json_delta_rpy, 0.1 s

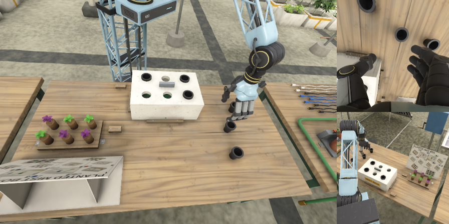R 854 -196 171, 1 -2 -100, 80 -60 2, 88, tips 0 -56 176, 30 54 178, 0 55 178, -30 55 178. Camera 859 -771 716, -30 51 -81, 77 63 12

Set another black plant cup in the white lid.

{"arm": {"position": {"x": 13.6, "y": 3.6, "z": -13.5}, "rotation": {"roll": 0.0, "pitch": 0.0, "yaw": 0.2}}}
